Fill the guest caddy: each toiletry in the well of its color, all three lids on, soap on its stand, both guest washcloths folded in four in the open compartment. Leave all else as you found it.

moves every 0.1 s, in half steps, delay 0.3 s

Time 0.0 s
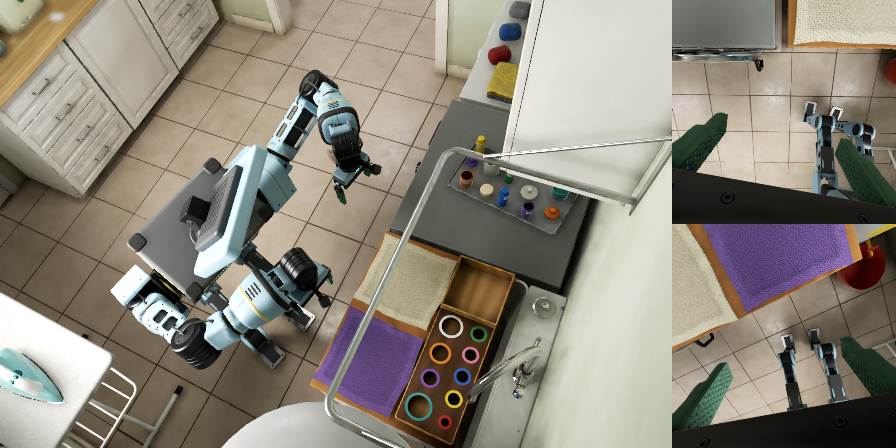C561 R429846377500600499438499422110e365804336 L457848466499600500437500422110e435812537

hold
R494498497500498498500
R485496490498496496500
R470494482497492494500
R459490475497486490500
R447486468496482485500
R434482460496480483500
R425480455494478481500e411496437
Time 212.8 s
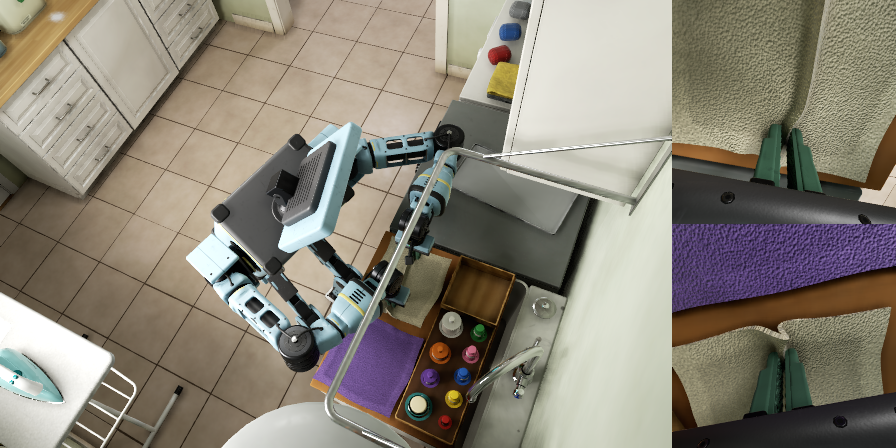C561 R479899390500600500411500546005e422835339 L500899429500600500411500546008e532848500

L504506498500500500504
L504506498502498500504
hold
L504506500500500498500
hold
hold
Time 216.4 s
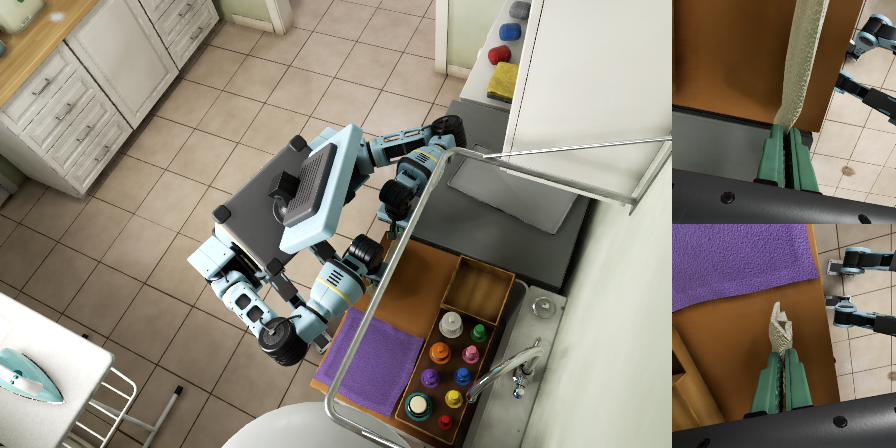C561 R468868395500600500411500546004e415817339 L489868435500600500411500546005e531832496

hold
hold
hold
hold
hold
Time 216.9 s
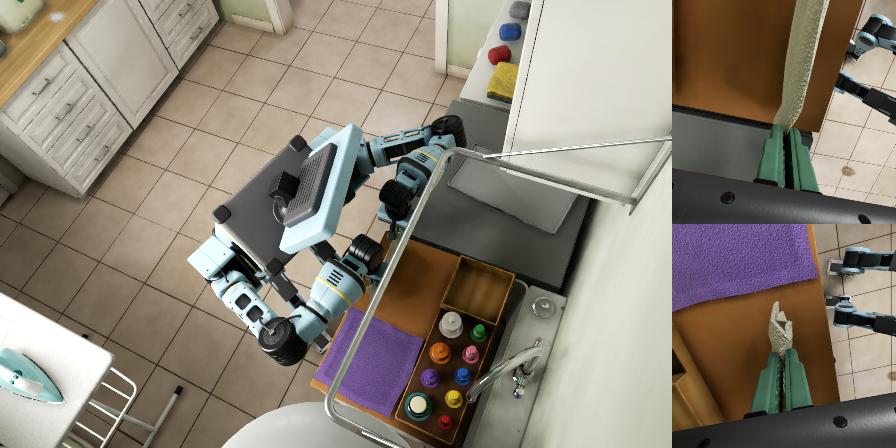C561 R468867395500600500411500546004e415817339 L489868435500600500411500546005e531832496

hold
hold
hold
hold
hold
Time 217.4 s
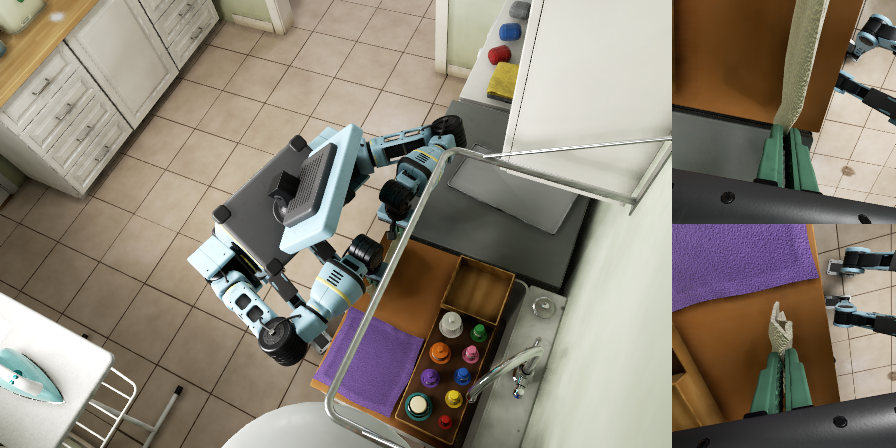C561 R468867395500600500411500546004e415817339 L489868435500600500411500546005e531832496

hold
hold
hold
hold
hold
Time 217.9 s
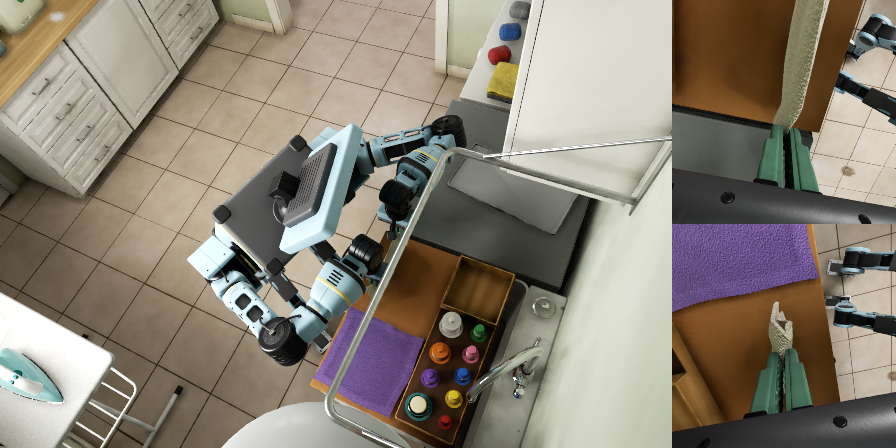C561 R468867395500600500411500546004e415817339 L489868435500600500411500546005e531832496

hold
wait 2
R502502500 L502500500
R508510497 L508508497
R515518492 L515516494
R521524488 L521524488
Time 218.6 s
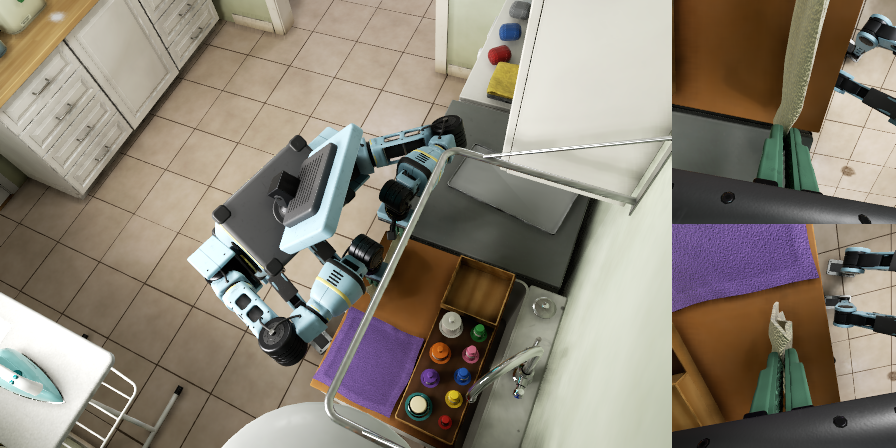C561 R468867395500600500411500546004e415817339 L489868435500600500411500546005e531832496

R526528487 L526528487
R528530485 L530530485
R528530483 L530530485
R530530483 L532530484
R532530484 L532530484
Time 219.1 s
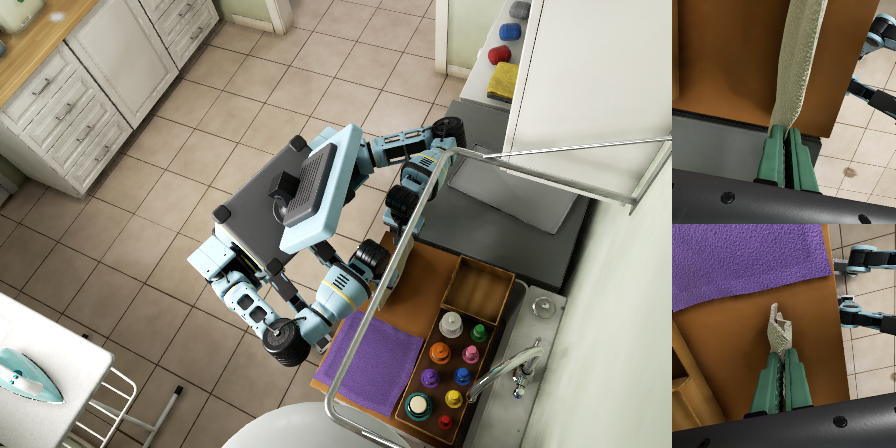C561 R473872393500600500411500546004e417820339 L494872432499600500411499546005e532836497

R532530484 L532530484e500508502
R530530483 L532530484
R530530483 L532528486
R530532483 L532530486
R530532483 L532532484
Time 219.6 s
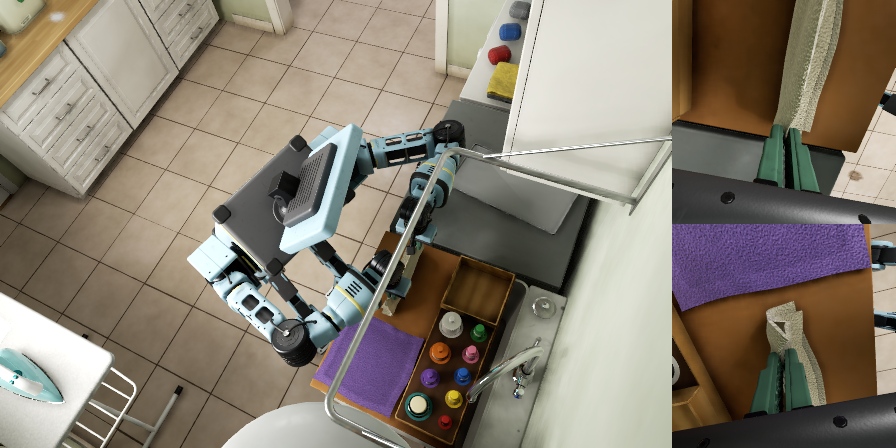C561 R481881389500600500411500546004e421826340 L502881428499600500411499546005e532840498

R530532483 L530532483
R530532483 L530532485
R528530483 L530530485
R524528485 L526526487
R521524488 L521522488
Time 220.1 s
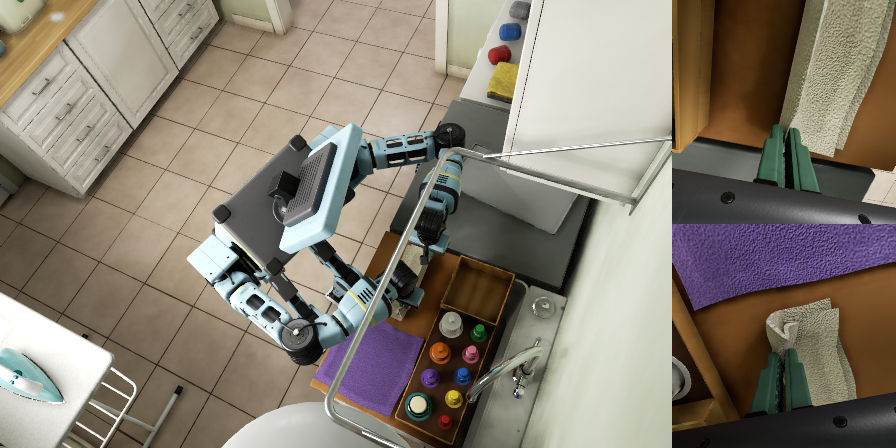C561 R489888385500600500411500546004e424832342 L510888424499600500411499546005e532844497

R517520490 L519518490
R515516490 L517516494500500498500
L510510497
R502506498500500502500
hold
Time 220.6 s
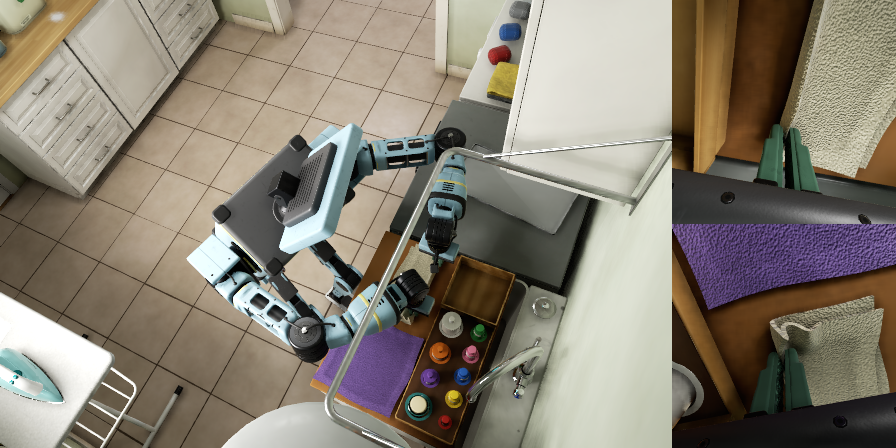C561 R496896381500600500411500546004e428836345 L517896420499600500411499546005e532848496

R500506500
hold
R500502500 L502500500
R500500500500500500516 L502498500500500500516
hold
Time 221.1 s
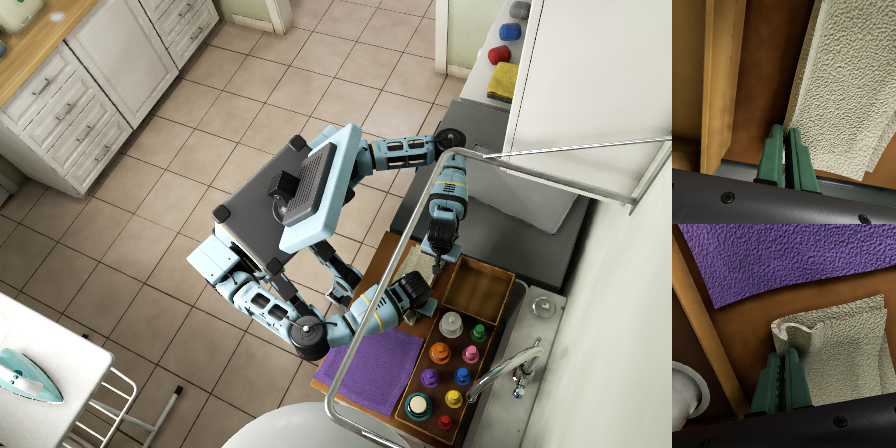C561 R498897380500600500411500546005e428837346 L519897420500600500411500546005e532848495

hold
hold
hold
hold
R500498500
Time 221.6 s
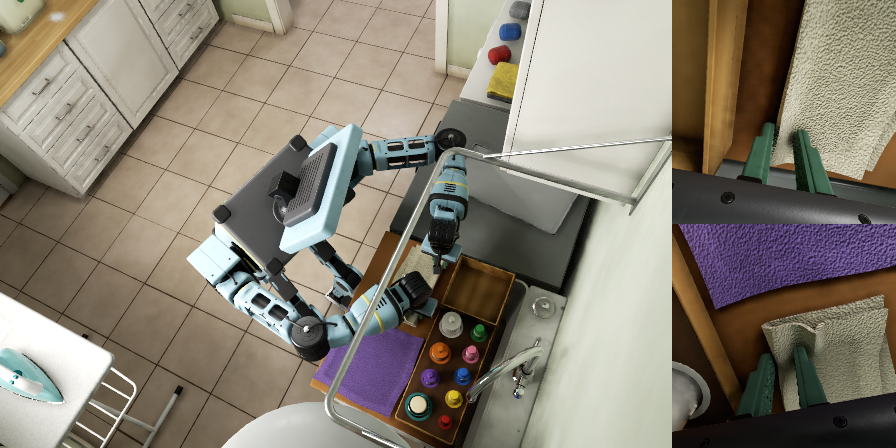C561 R498897380500600500411500546021e428837346 L519897420499600500411500546021e532848495

R502496498 L504496498
R506492497 L506490497
R506484497 L506484497
R504478496500500500507 L504478496500500500507
R500468500 L500468500
R496460504500500500507 L494462503500500500510
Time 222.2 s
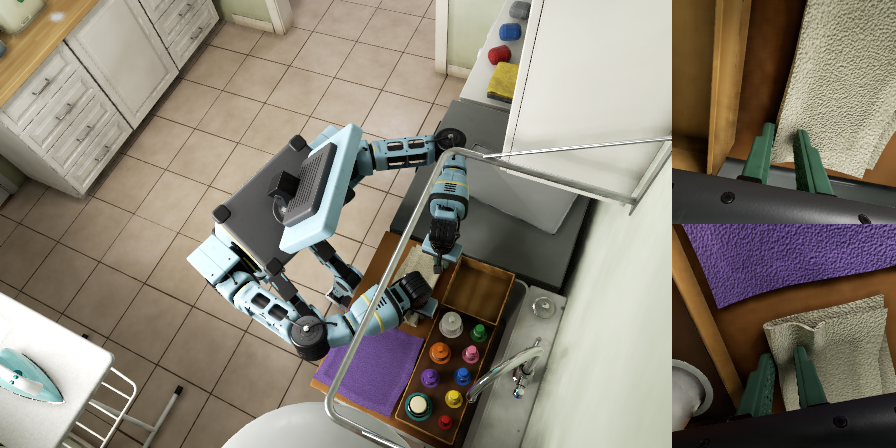C561 R498896380500600500411500546021e428837346 L520896419500600500411500546021e532847495

R489460507 L489462507e500478502
R485468506 L485468506
R491480505 L489480505
R498494502
hold
